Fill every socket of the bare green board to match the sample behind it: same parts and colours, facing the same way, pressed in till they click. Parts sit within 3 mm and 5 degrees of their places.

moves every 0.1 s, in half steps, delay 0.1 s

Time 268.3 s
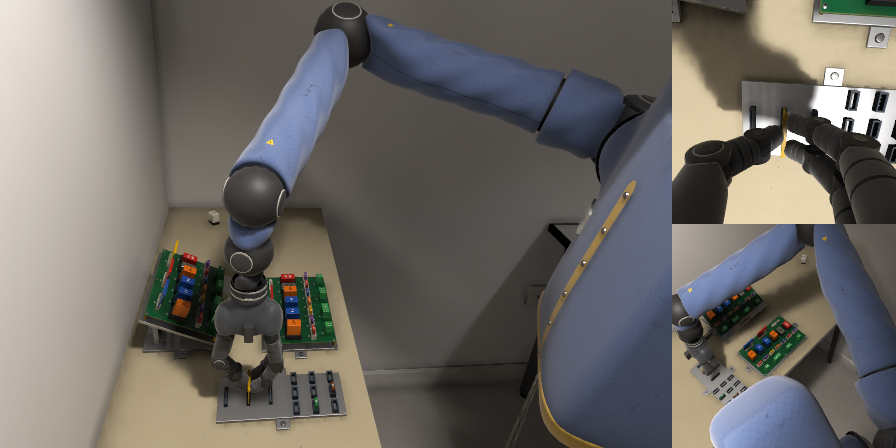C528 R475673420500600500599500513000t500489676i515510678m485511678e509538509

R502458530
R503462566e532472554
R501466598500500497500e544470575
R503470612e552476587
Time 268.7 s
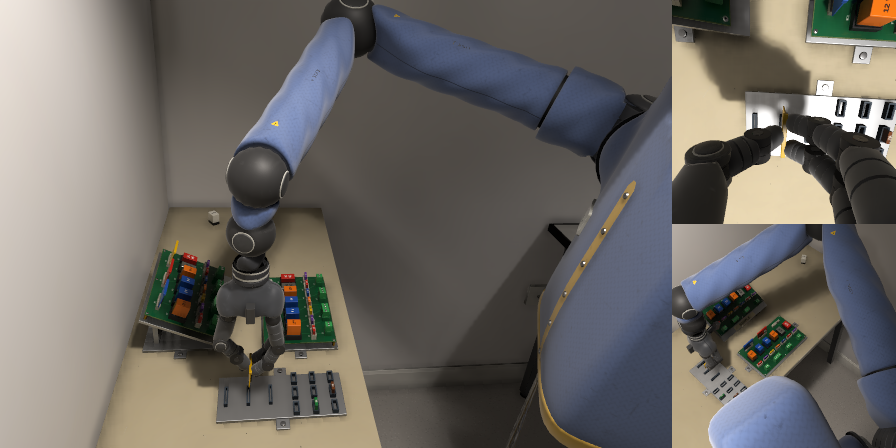C528 R475666427500600500599500513000t500489676i515510678m485510678e513532516

R502472618500500497500e557480590
R503474620500500497500e559482583
R503474620502500496500e560482578
R502470618e561482574
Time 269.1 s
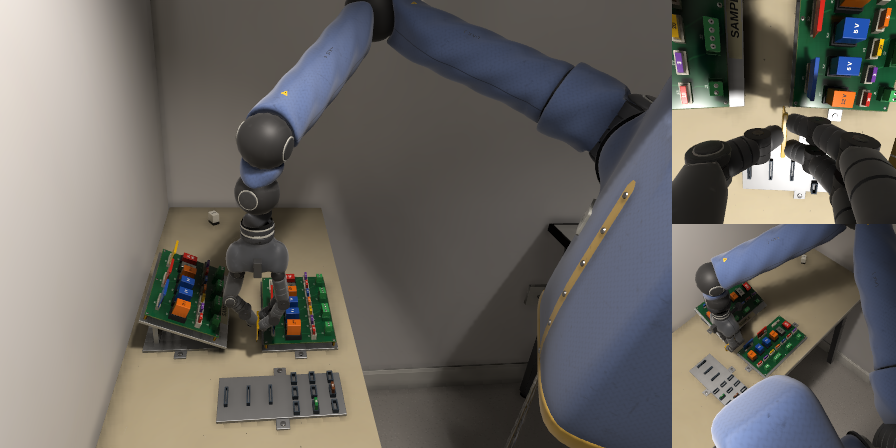C528 R475660451502600500599499513000t500489676i515510678m485510678e525527534

R502472618e562482568
R503472620503500497500
R502472621502500496500
R502480618
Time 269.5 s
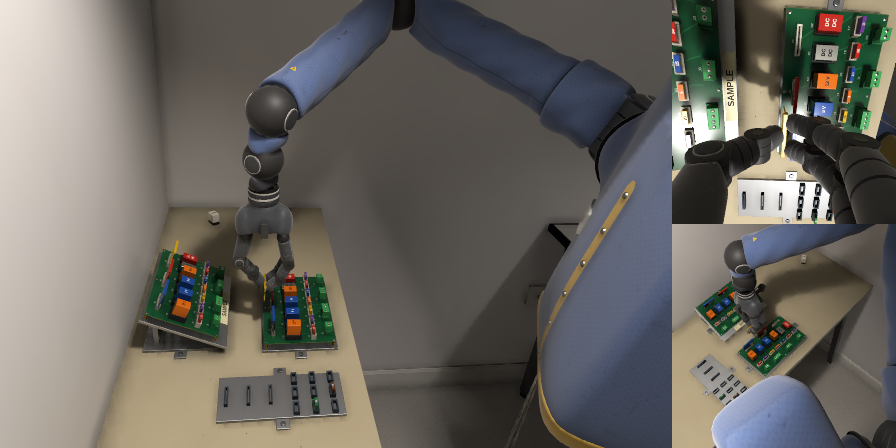C528 R476655476503600500599497513000t500489676i515510678m485510678e539523549

R501510604
R502542584502500499500e523526530
R501560548
R500554516503500500500
